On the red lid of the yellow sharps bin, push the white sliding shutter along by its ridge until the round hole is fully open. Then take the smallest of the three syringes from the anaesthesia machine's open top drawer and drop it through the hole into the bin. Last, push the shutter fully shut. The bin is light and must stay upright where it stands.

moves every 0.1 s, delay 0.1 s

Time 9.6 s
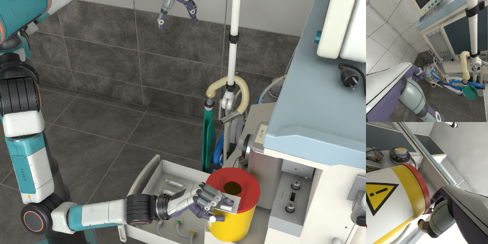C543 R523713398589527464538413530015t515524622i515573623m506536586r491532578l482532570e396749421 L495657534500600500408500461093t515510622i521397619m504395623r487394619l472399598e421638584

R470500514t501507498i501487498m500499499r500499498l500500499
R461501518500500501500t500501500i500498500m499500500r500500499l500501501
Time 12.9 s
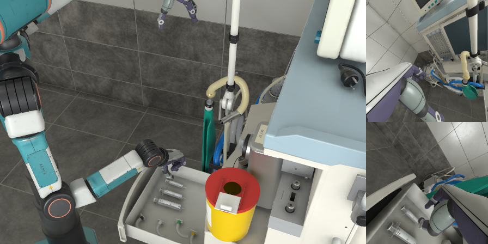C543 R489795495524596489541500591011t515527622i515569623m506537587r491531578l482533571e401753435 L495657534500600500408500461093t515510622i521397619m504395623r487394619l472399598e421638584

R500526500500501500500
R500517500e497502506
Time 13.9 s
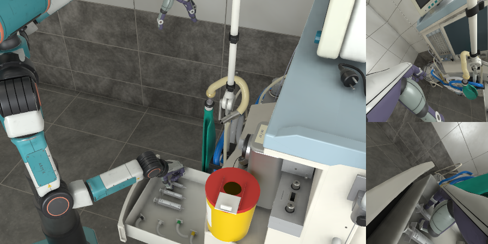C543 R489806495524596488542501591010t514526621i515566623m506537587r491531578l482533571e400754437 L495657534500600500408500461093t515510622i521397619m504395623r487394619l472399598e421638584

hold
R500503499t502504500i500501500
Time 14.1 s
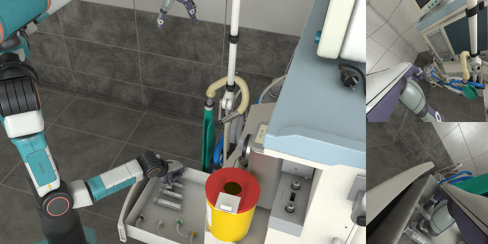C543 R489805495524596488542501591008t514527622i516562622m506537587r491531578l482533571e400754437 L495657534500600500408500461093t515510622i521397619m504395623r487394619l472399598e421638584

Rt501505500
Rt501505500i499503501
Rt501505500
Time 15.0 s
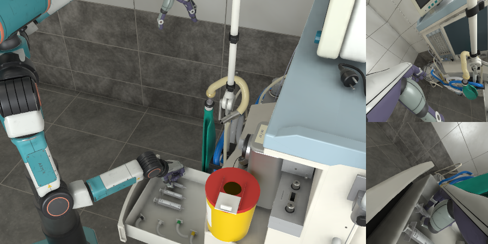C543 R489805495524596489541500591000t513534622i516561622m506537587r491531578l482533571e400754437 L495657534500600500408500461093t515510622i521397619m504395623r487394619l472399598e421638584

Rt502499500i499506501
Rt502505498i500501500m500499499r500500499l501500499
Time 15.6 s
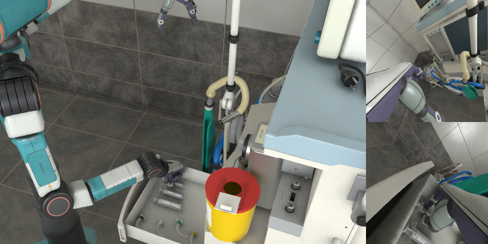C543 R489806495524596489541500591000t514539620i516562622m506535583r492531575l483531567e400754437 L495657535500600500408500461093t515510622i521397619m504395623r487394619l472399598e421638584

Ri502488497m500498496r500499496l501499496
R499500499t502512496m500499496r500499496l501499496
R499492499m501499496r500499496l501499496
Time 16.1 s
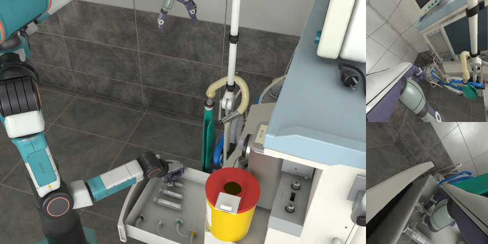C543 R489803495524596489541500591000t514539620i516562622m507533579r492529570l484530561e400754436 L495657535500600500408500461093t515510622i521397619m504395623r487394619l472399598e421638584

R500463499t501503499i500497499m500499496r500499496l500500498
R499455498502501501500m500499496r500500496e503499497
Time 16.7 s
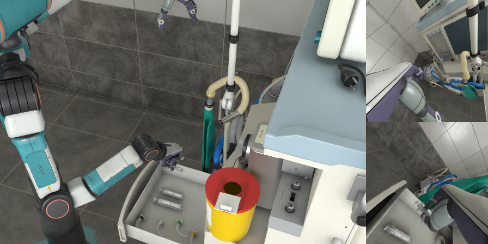C543 R488774492522597495548494587000t514538621i516563622m507533572r492529566l483531557e401753433 L495657535500600500408500461093t515510622i521397619m504395623r487394619l472399598e421638584

R495451479512512502500t501511496i501489497m500500498e496500498
R497453476513514503500t501513495i502487497l501500500e497501501
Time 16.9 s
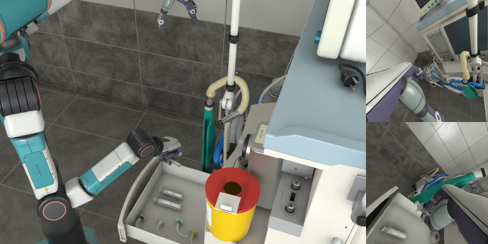C543 R487763488521598501556487582000t514539621i516562622m507532571r492529565l483531557e400753432 L495657534500600500408500461093t515510622i521397619m504395623r487394619l472399598e421638584

R499454474514515503500e500500501
R502455471515515503500t502515495i502485496e503500501
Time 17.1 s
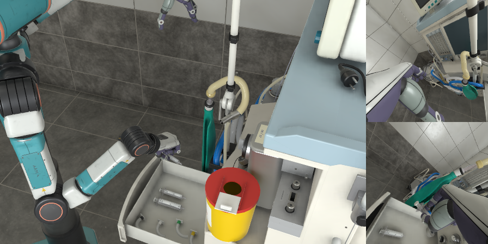C543 R486753482519598510565480573000t514539621i516562622m507533570r492528565l483531557e399753432 L495657535500600500408500461093t515510622i521397619m504395623r487394619l472399598e421638584

R505457468516516503500t503516495i503485496
R507459466516518503500t503516494
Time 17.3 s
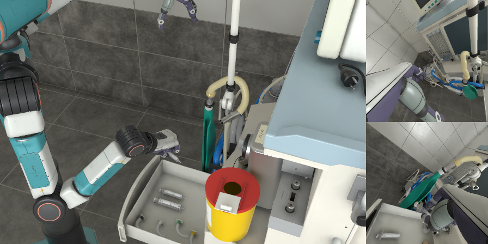C543 R487743476518596519574473562000t513539621i516561622m507533570r492528565l483531557e401753433 L495657534500600500408500461093t515510622i521397619m504395623r487394619l472399598e421638584

R507461464517518504500
R508462464517518504500
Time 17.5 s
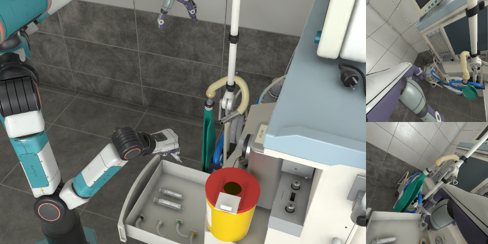C543 R488734469519594529582469548000t513539622i517561622m507533570r492528565l483531557e403752433 L495657534500600500408500461093t515510622i521397619m504395623r487394619l472399598e421638584

R509462463517519503500
R509462463518519503500e522496504
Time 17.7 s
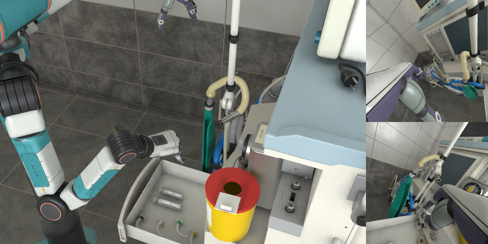C543 R490725461521590539589466531000t513540622i518561622m507533570r492528565l483531557e407752433 L495657534500600500408500461093t515510622i521397619m504395623r487394619l472399598e421638584

R508462464518519503500t503514494i500487496r500500498e525495503
R508462464517519503500t504516493i501485495e527492499
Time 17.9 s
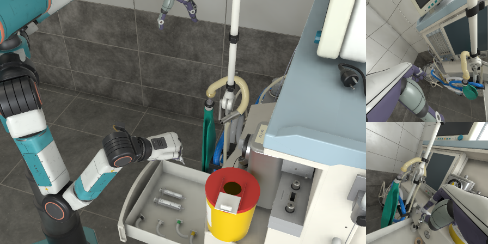C543 R492716453526584548593465513000t513540621i518561622m507533570r492528565l483531557e413751434 L495657534500600500408500461093t515510622i521397619m504395623r487394619l472399598e421638584

R509462464517518503500
R510464464518518503500
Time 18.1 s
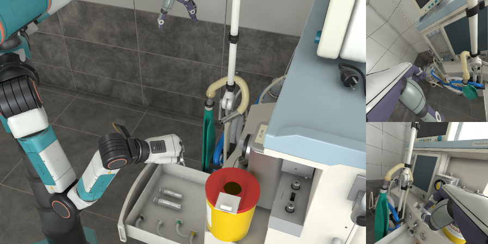C543 R495708445531578554594467494000t513540621i516562622m507533570r492528564l483531556e419748433 L495657535500600500408500461093t515510622i521397619m504395623r487394619l472399598e421638584

R512466464518519504500t503511496i501490498e523485485
R520470464518519504500t503509497i501491498e518484480
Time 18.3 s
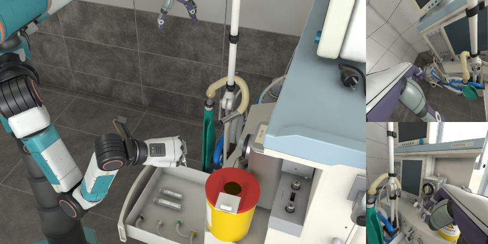C543 R497699437537571560593471477000t514540621i516562622m507533570r493528564l483531556e425745430 L495657534500600500408500461093t515510622i521397619m504395623r487394619l472399598e421638584

R528476465517519503500t503511496i501489497e520485487
R535487469516518503500t503512495i502487497
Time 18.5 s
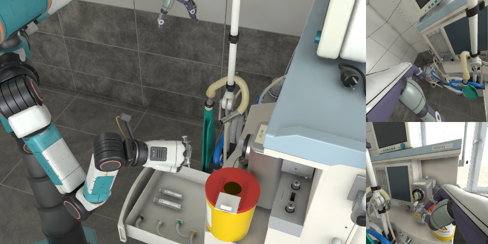C543 R503693429544563564589479460000t514539622i516562622m507533570r493528564l483531556e429741426 L495657534500600500408500461093t515510622i521397619m504395623r487394619l472399598e421638584

R541496473515517503500t502514494i502486496
R543502477513515502500t502516493i502484496
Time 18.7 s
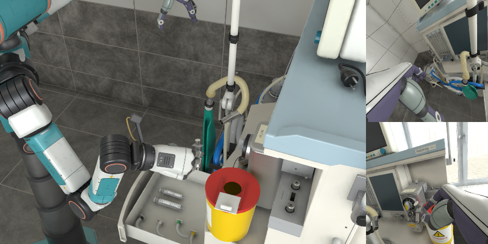C543 R511690422551557565583487446000t514540622i516562622m507533570r493528564l483531556e434738427 L495657534500600500408500461093t515510622i521397619m504395623r487394619l472399598e421638584

R540506482511513501500
R531507487508510501500t503516493
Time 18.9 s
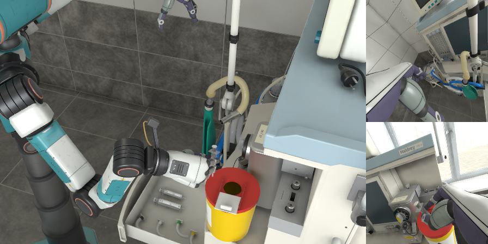C543 R521691417557551565577494437000t514540621i516562622m507533570r493528564l483531556e438737429 L495657535500600500408500461093t515510622i521397619m504395623r487394619l472399598e421638584

R522505492506507501500
R512502497
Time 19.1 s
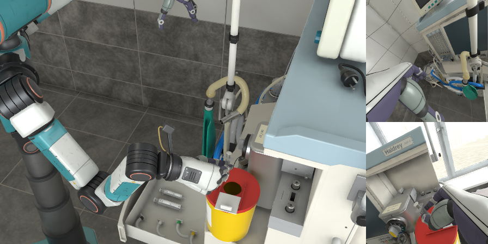C543 R527692415560548564573499432000t514539622i516561622m507533570r493528564l483531556e440736430 L495657534500600500408500461093t515510622i521397619m504395623r487394619l472399598e421638584

Rt503514494i502488497
Rt502509497i501493499
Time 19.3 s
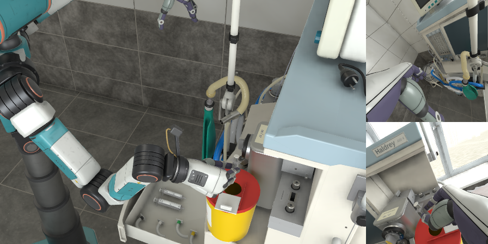C543 R530692414561547564572500431000t514539622i516561622m507533570r493528564l483531556e440735431 L495657535500600500408500461093t515510622i521397619m504395623r487394619l472399598e421638584

Rt502508497i501495499r499501499l500500501
R500502500m500500501l500500502
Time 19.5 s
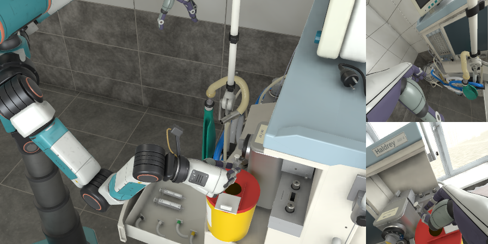C543 R529692414561547563572500430000t514539622i516561622m507533570r493528564l483531556e440735431 L495657534500600500408500461093t515510622i521397619m504395623r487394619l472399598e421638584

R501510499m500500502
R501517499r500501500l501500502
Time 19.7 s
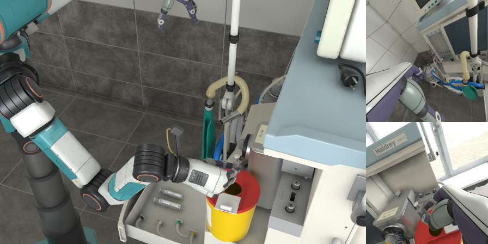C543 R530693414562547563572500430000t514539622i516562622m507533570r492529564l483531557e439736431 L495657535500600500408500461093t515510622i521397619m504395623r487394619l472399598e421638584

R500519500
R500517500
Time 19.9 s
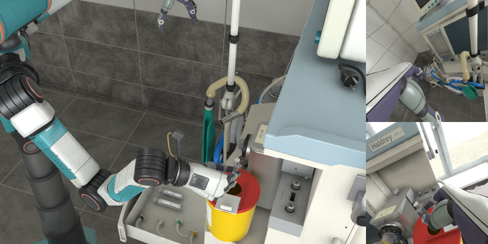C543 R530698414561547563572500430000t514539622i516562622m507533572r492529565l483531557e437738432 L495657534500600500408500461093t515510622i521397619m504395623r487394619l472399598e421638584

R499509500
hold
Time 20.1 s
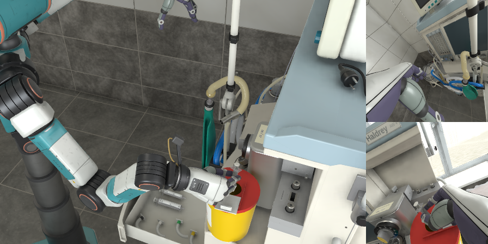C543 R530701414561547563572500430000t514539622i516562622m507533572r492530566l483531558e436739433 L495657534500600500408500461093t515510622i521397619m504395623r487394619l472399598e421638584

hold
R500500500
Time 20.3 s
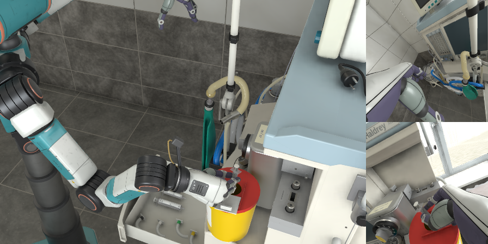C543 R530701414562547563572500430000t514539622i516562622m507533572r492530566l483531558e436740433 L495657534500600500408500461093t515510622i521397619m504395623r487394619l472399598e421638584

Rt501506498i500496499
Rt500502500i500499500r500500499
Rt500499500i500501500r500500499l500500499
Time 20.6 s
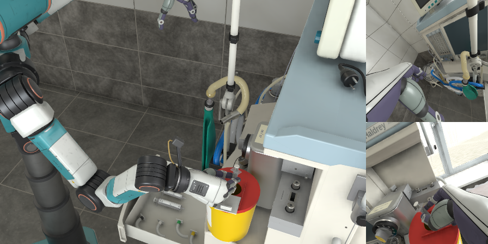C543 R530701414562547563572500430000t514539622i516562622m507533572r492530566l483531558e436740433 L495657534500600500408500461093t515510622i521397619m504395623r487394619l472399598e421638584

Rr499500500l500500499
Rt500499499i500501500r499500500l500500501
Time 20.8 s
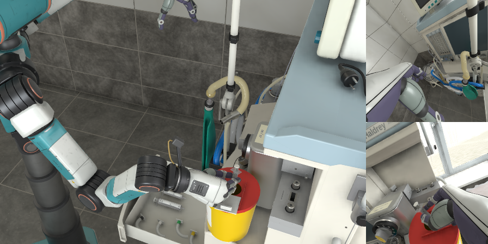C543 R530701414562547563572500430000t514537622i516563622m507533572r492529565l483531557e436740433 L495657534500600500408500461093t515510622i521397619m504395623r487394619l472399598e421638584

Ri500501500r500500501l500500501
Rt500497500i499503501r501500500
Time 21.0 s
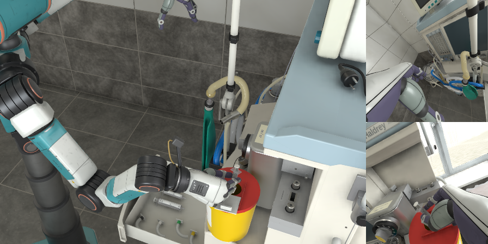C543 R530701414562547563572500430000t514537622i516564622m507533572r492529566l483531558e436740433 L495657534500600500408500461093t515510622i521397619m504395623r487394619l472399598e421638584

Rt501492500i500506500m500501503r500500503l500500502
Rt501488500i499509500m500502506r499501507l500499506
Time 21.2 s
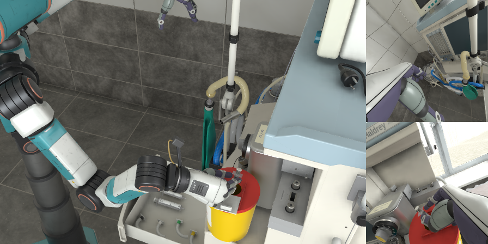C543 R530701414562547563572500430000t514534622i516566623m507533573r493529567l483531558e436739433 L495657534500600500408500461093t515510622i521397619m504395623r487394619l472399598e421638584

Rt501489500m500502510l500500505
Rm500502506r500501503l500500506
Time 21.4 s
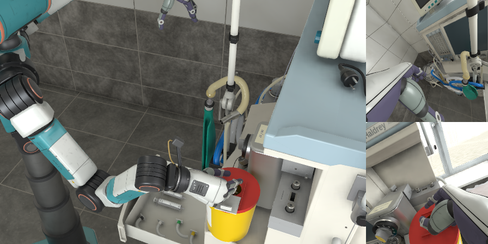C543 R530701414562547563572500430011t514527622i515572623m507534578r492530572l483530562e436739433 L495657534500600500408500461093t515510622i521397619m504395623r487394619l472399598e421638584

Ri500501500r500501503l500502508
Ri500499500m499501503r500501503
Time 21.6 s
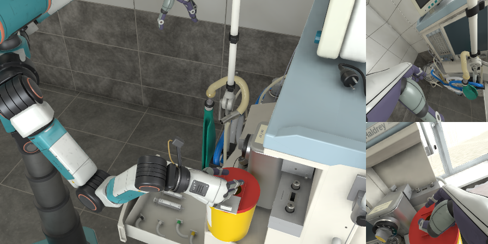C543 R530701414562547563572500430015t515524622i515573623m507535581r492531573l482531565e436739433 L495657534500600500408500461093t515510622i521397619m504395623r487394619l472399598e421638584

Rm499501503
Rr500500502
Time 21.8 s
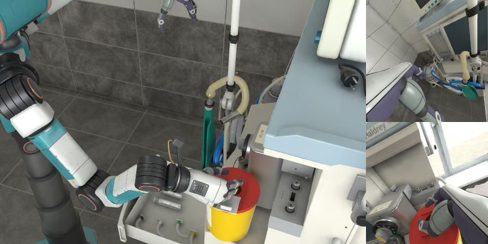C543 R530701414562547563572500430015t515524622i515572623m506536583r492531576l482532569e436739433 L495657534500600500408500461093t515510622i521397619m504395623r487394619l472399598e421638584

Rm500501503r500500502l500501502
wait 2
Rm500500502
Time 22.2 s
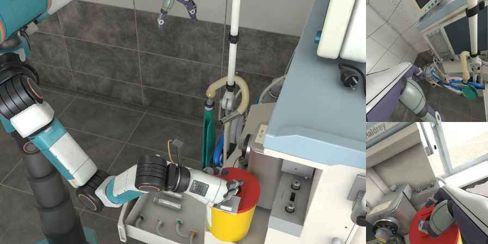C543 R530701414562547563572500430016t515524622i515572623m506536587r492532578l482533570e436739433 L495657534500600500408500461093t515510622i521397619m504395623r487394619l472399598e421638584

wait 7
R499493499495496500500t501498500i500501500
R499486497488491501500
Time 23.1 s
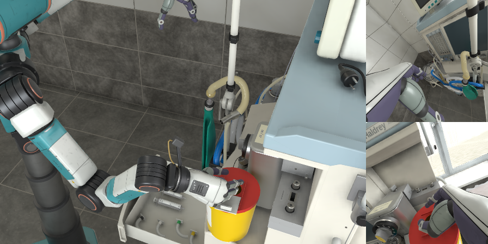C543 R530701414561548563572499431016t515524622i515572623m506536587r492532578l482533570e436739432 L495657535500600500408500461093t515510622i521397619m504395623r487394619l472399598e421638584

R500485495483488501500
R500487495480485501500
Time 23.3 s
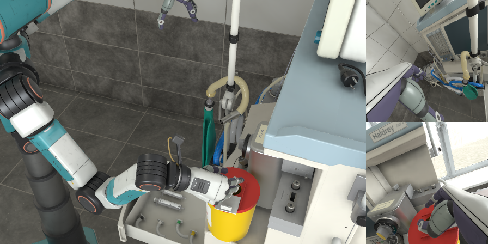C543 R530698413556555562578492438017t515522622i515572623m506536587r492532578l482533570e437735425 L495657535500600500408500461093t515510622i521397619m504395623r487394619l472399598e421638584

R500490495478484501500
R499493495478483501500
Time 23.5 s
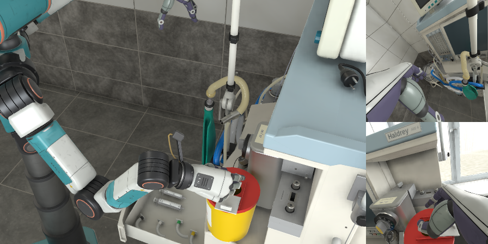C543 R530696412548565559585483449018t515522622i515572623m506536587r492532578l482533570e438731418 L495657534500600500408500461093t515510622i521397619m504395623r487394619l472399598e421638584

R499495495478483501500
R499497494477483501500
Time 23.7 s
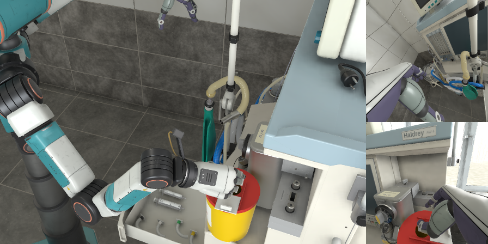C543 R529695411540575552591477465018t515522622i515572623m506536587r492532578l482533570e438726411 L495657534500600500408500461093t515510622i521397619m504395623r487394619l472399598e421638584

R499498495477483501500
R499498495478483501500
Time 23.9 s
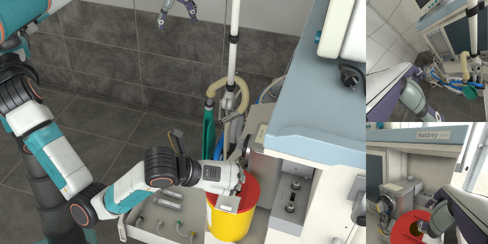C543 R529695409533584543594473481018t515522622i515572623m506536587r492532578l482533570e438721406 L495657534500600500408500461093t515510622i521397619m504395623r487394619l472399598e421638584

R499499495478483501500
R498499495478483501500
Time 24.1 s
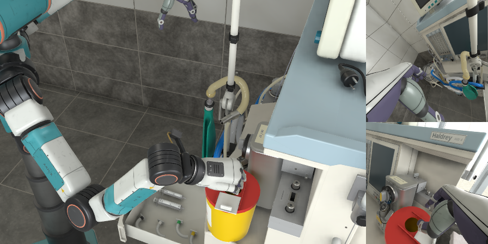C543 R529695408527591532596472499018t515522622i515572623m506536587r492532578l482533570e438717402 L495657534500600500408500461093t515510622i521397619m504395623r487394619l472399598e421638584

R498499496477483501500
R498500496477483501500
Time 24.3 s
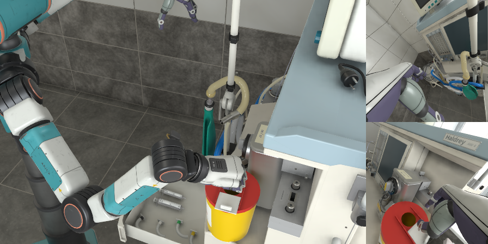C543 R528695406523595518595474516018t515522622i515572623m506536587r492532578l482533570e437712398 L495657534500600500408500461093t515510622i521397619m504395623r487394619l472399598e421638584

R497501496478483501500
R497501495478484501500
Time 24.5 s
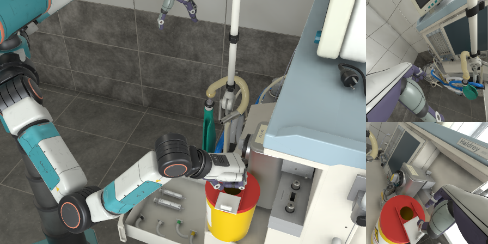C543 R528696405521598504592479533018t515522622i515572623m506536587r492532578l482533570e437708395 L495657534500600500408500461093t515510622i521397619m504395623r487394619l472399598e421638584

R497501495478484500500
R497501496478483501500
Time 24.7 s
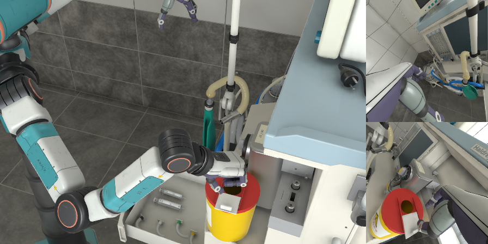C543 R527696403521597490587486547018t515522622i515572623m506536587r492532578l482533570e436704392 L495657534500600500408500461093t515510622i521397619m504395623r487394619l472399598e421638584

R497501496478483501500
R497501495480485501500
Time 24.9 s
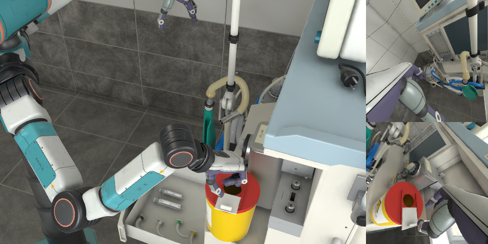C543 R527696402522594476580496560018t515522622i515572623m506536587r492532578l482533570e436701390 L495657534500600500408500461093t515510622i521397619m504395623r487394619l472399598e421638584

R497501497485488501500
R498500498489492500500
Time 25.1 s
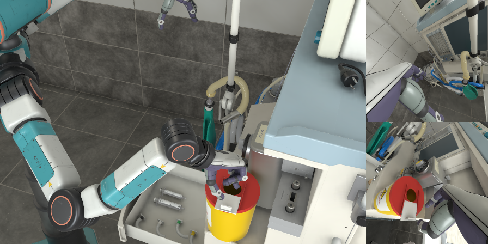C543 R526696400525590465573506568018t515522622i515572623m506536587r492532578l482533570e435698388 L495657534500600500408500461093t515510622i521397619m504395623r487394619l472399598e421638584

R499500499494496500500
hold
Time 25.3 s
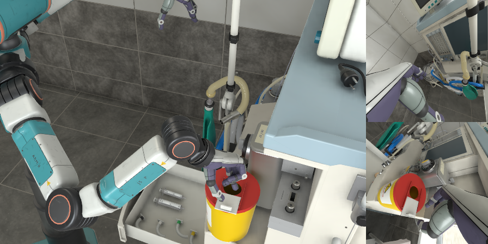C543 R526697400527588460569511571018t515522622i515572623m506536587r492532578l482533570e435697388 L495657534500600500408500461093t515510622i521397619m504395623r487394619l472399598e421638584

hold
R499509499
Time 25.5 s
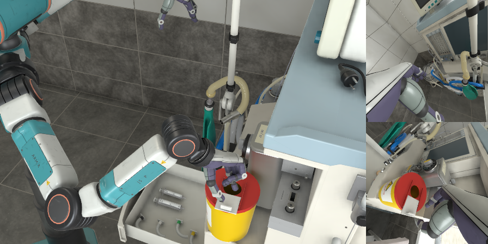C543 R526697400527587460569512571018t515522622i515572623m506536587r492532578l482533570e435697388 L495657534500600500408500461093t515510622i521397619m504395623r487394619l472399598e421638584

R498519498
R498523499
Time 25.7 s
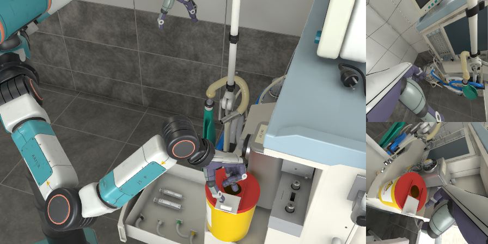C543 R526699399527588460569512571018t515522622i515572623m506536587r492532578l482533570e433701389 L495657534500600500408500461093t515510622i521397619m504395623r487394619l472399598e421638584

R499521499
R500518500
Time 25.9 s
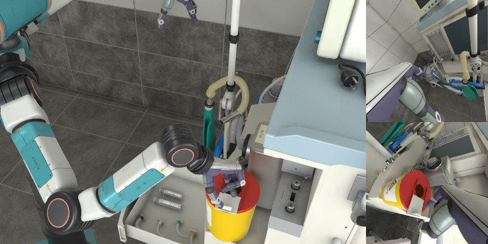C543 R526705399527588460569512571018t515522622i515572623m506536587r492532578l482533570e432704389 L495657534500600500408500461093t515510622i521397619m504395623r487394619l472399598e421638584

R500514500
R499513500
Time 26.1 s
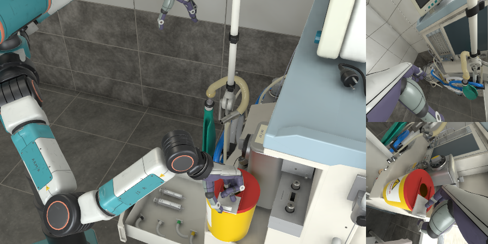C543 R526708399527587460569511571018t515522622i515572623m506536587r492532578l482533570e431706390 L495657535500600500408500461093t515510622i521397619m504395623r487394619l472399598e421638584

R500517500
R500518500
